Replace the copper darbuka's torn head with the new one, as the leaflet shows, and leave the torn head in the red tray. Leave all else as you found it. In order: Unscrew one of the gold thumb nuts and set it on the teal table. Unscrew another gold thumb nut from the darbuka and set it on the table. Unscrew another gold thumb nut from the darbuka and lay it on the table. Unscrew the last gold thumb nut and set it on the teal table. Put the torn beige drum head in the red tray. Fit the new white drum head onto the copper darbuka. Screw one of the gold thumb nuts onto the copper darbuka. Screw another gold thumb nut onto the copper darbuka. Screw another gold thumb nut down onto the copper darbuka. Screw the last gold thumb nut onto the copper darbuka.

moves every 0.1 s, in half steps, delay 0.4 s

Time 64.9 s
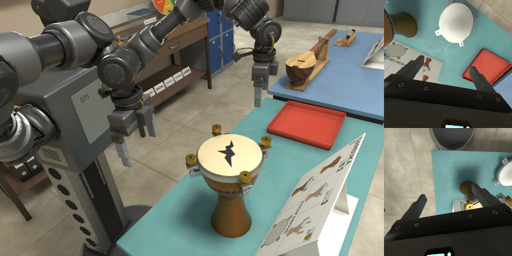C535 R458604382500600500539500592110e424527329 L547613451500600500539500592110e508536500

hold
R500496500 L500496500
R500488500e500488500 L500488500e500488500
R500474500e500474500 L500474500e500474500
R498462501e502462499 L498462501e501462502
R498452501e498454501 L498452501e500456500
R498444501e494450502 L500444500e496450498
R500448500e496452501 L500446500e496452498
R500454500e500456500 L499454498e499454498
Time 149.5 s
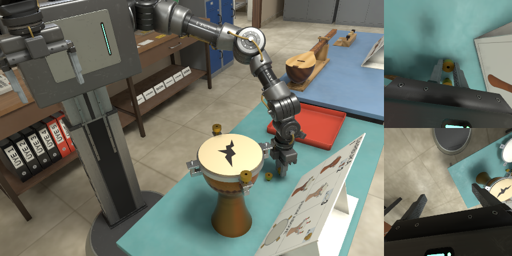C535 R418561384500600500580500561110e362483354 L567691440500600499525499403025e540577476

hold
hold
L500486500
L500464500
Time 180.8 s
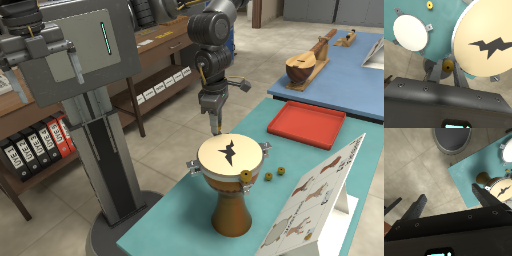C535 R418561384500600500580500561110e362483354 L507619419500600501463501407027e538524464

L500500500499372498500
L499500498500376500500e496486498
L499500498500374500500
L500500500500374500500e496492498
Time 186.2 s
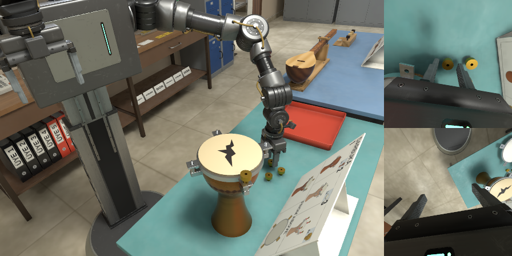C535 R418561384500600500580500561110e362483354 L561687453500600500523500403044e545571490

L478376454503580500500
L478374449503586500500
L476374448501588502500
L474376445501588502500
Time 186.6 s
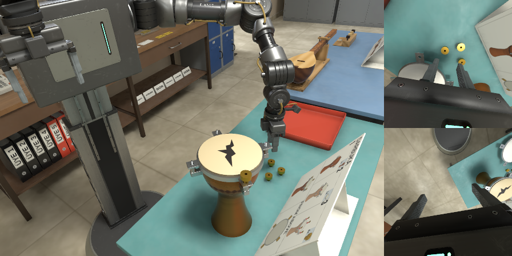C535 R418561384500600500580500561110e362483354 L559663449501600499499499400044e548556496

L472380439500592500500
L466390430500596500500e479420444
L461400417501600502500
L456414406503602500500
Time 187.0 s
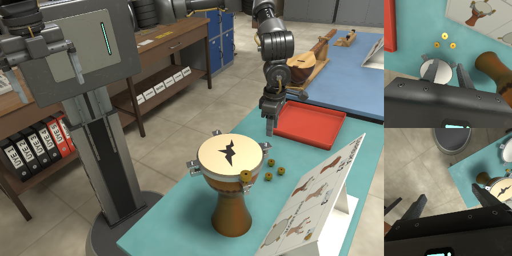C535 R418561384500600500580500561110e362483354 L555638439500600500443500418044e548541493

L452432394502600499500
L449450386500598500500
L445466382500596500500
L444482380500594500500
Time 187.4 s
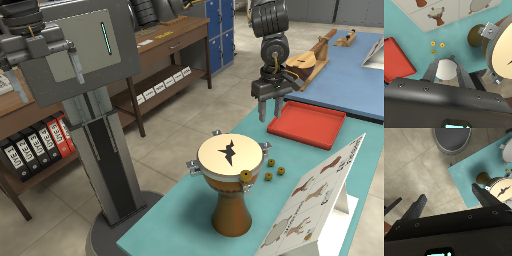C535 R418561384500600500580500561110e362483354 L548616424500600500404500472044e544525483

L444494377500590500500
L444498377500586500500
L444500377500586500500e410518388
L451506392500576500500e416532403
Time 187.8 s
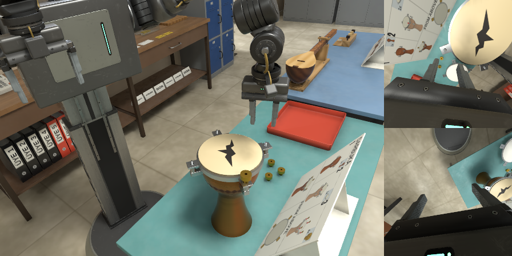C535 R418561384500600500580500561110e362483354 L537607401500600500408500539044e534517462

L458516412498564501500e425540419
L473526443497542500500
L487536472499520498500
L498532494
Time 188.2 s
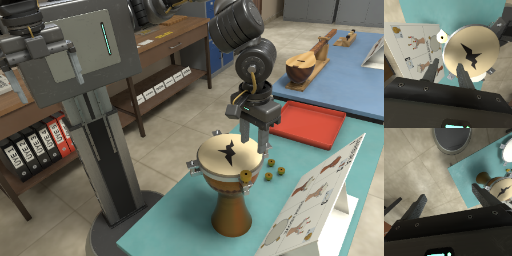C535 R418561384500600500580500561110e362483354 L525607377500600501447499585044e518517439

L503518500
L501504502498500501500
L500500500
hold
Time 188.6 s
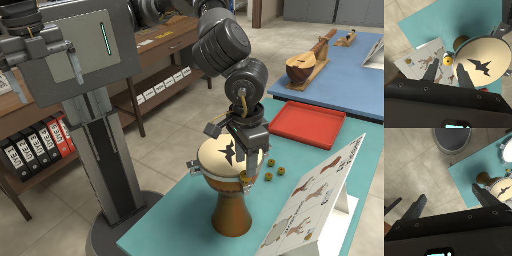C535 R417561384500600500580500561110e362483354 L520612366500600501470499595044e506525427

L500502500
L501512502
L502524503500502500500
L501530502
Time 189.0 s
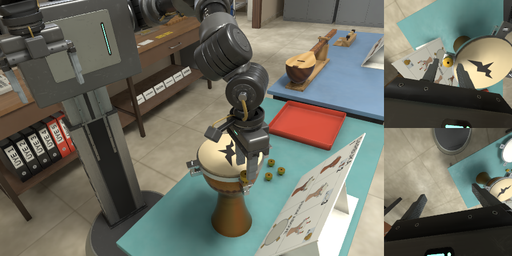C535 R418561384500600500580500561110e362483354 L521614367500600500470500595044e507526426

L500530500500500500477
L500520500
hold
hold
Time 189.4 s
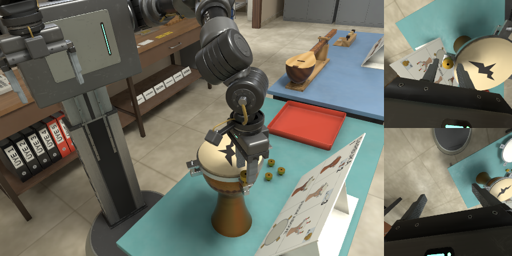C535 R418561384500600500580500561110e362483354 L521617367500600500471500596044e507528426

hold
hold
L500500500500492500493
L500498500500452500504
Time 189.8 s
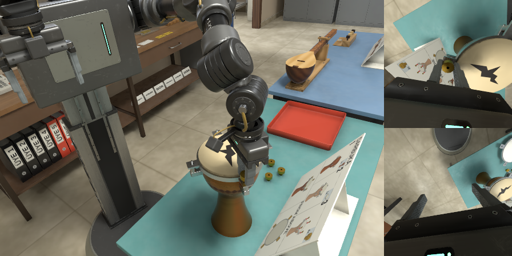C535 R418561384500600500580500561110e362483354 L521620367500600500470500596027e507530426

L500498500500406500500
L500498500500380500500
L500498500500374500500
L498498501500374500500
L498498501500372500500e503508500
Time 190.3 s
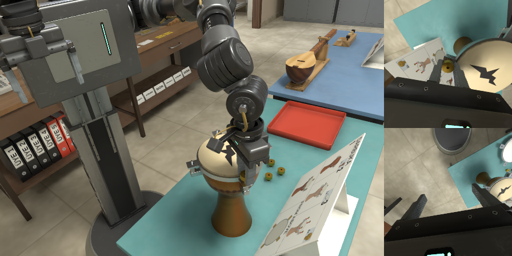C535 R418561384500600500580500561110e362483354 L521620367500600500459500591027e508531426

L498498501500374500500e500498500
L498498501500374500500e500496500
L498498501500374500500e500500500
L498498501500374500500e500500500
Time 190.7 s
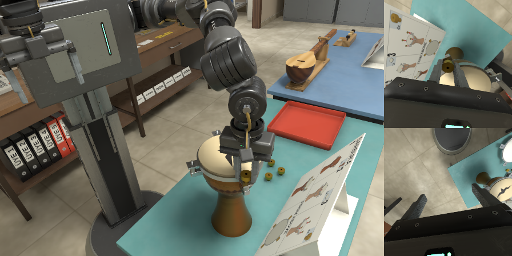C535 R418561384500600500580500561110e362483354 L521620367500600500404500529027e508536426

L498498501500374500500e500500500
L498498501500374500500e500500500
L498498501500372500500e500500500
L498500501500374500500e500500500
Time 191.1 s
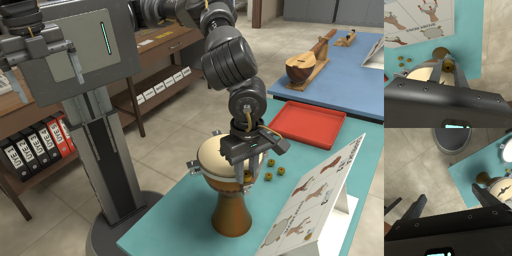C535 R418561384500600500580500561110e362483354 L521620367500600500417500444027e508536425

L498498501500374500500e500498500
L498498501500374500500e500500500
L498500501500374500500e500500500
L500498500500372500500e500498500
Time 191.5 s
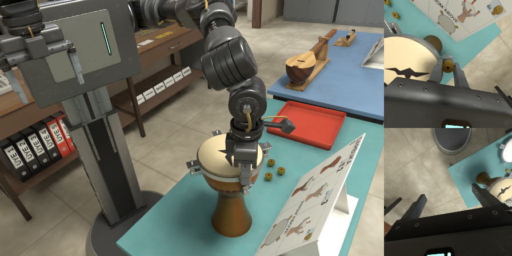C535 R418561384500600500580500561110e362483354 L521620367500600500490500400027e508536425

L500498500500374500500
L500500500499374498500e505500504
L500498500499374498500e501496502
L500498500500374500500e501494502
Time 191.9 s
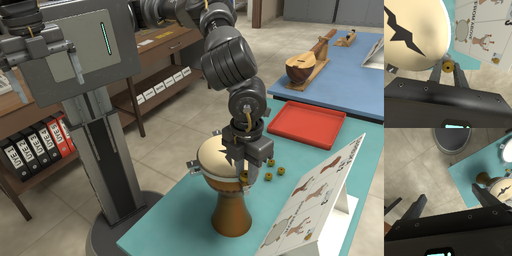C535 R418561384500600500580500561110e362483354 L521620367500600500571500430027e508536425

L500498500500374500500e500498500
L500498500500382500510
L500498500500422500508
hold
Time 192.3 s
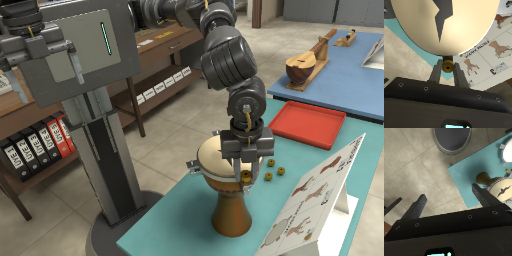C535 R418561384500600500580500561110e362483354 L521620367500600500600500510027e508536425

L500502503500494500500
L498502501500508500500
L500500500500550500500
L500498500500596500500e500476503
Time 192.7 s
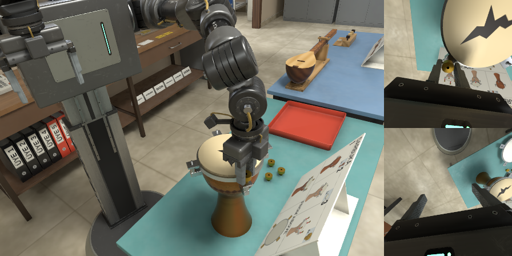C535 R418561384500600500580500561110e362483354 L521620367500600500565500576035e508537425

L500500500500620500500
L498498501500626500500
L498500501500626500500
L500498500500626500500e500488503
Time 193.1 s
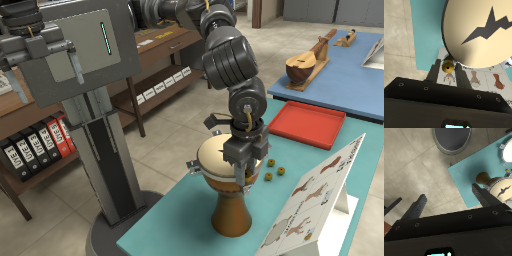C535 R418561384500600500580500561110e362483354 L521620367500600500572500569035e508537425

L501500502500626500500e500500500
L502500499500626500500e500502500
L502500499500626500500e500500500
L500500500500628500500e500500500
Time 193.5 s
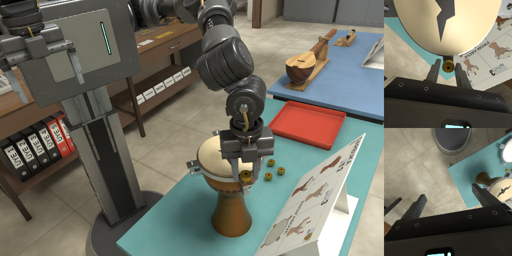C535 R418561384500600500580500561110e362483354 L521620367500600500600500491035e508532426

L500498500500626500500e500500500
L498500501500626500500e500500500
L500500500500626500500e501500502
L500500500499626498500e504502502
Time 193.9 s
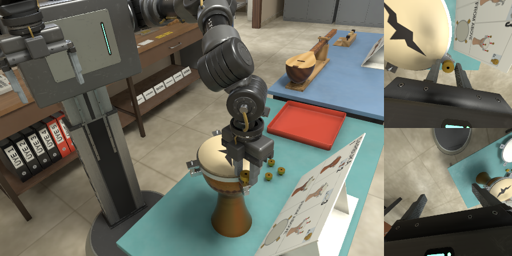C535 R418561384500600500580500561110e362483354 L521620367500600500556500417035e508532426

L500498500499626498500e504502502
L500500500500626500500
L501500502500624500500e500500500
L500498500500624500500e499502498
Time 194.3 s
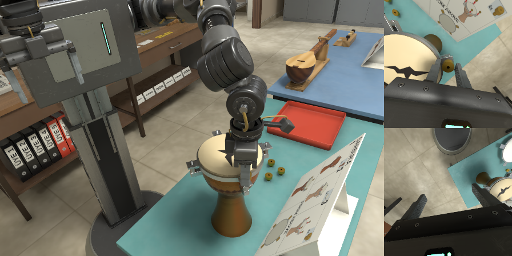C535 R418561384500600500580500561110e362483354 L521620367500600500482500402035e508532426

L500500500500626500500e500502500
L500500500500628500500e500502500
L498500501500628500500e500502500
L500498500500626500500e500498500
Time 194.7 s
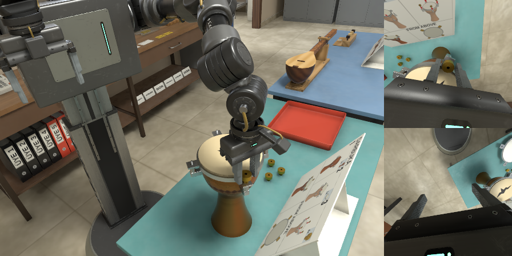C535 R418561384500600500580500561110e362483354 L521620367500600500412500452035e508531426

L500500500500626500500e496494498
L500500500500620500500
L500500503502576499500
L498498501500532500500
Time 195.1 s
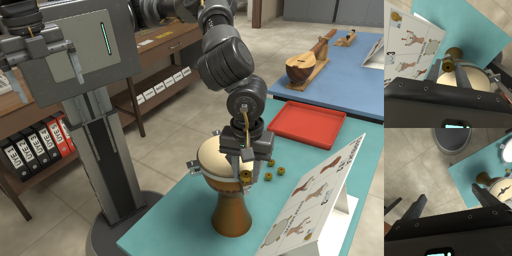C535 R418561384500600500580500561110e362483354 L521620367500600500412500547035e508532426

L500500500
hold
hold
L500500500500498500485
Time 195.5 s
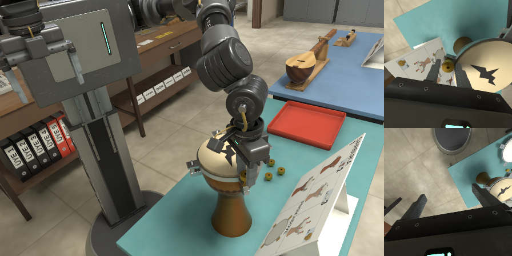C535 R418561384500600500580500561110e362483354 L521620367500600500469500595035e507530426

hold
hold
hold
L501498502500474500500
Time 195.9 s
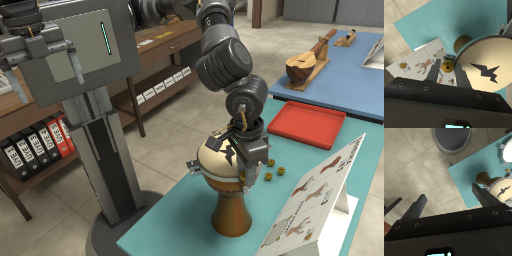C535 R418561384500600500580500561110e362483354 L521620367500600500471500596035e507529426

L501498502500428500500
L501498502500390500500
L498498501500376500500
L498498501500374500500
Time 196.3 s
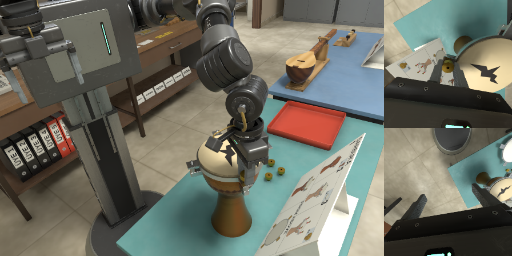C535 R418561384500600500580500561110e362483354 L521620367500600500471500596026e507530426

L498498501500374500500
L498498501500374500500e503508500
L498498501500374500500e500500500
L498498501500376500500e501494502
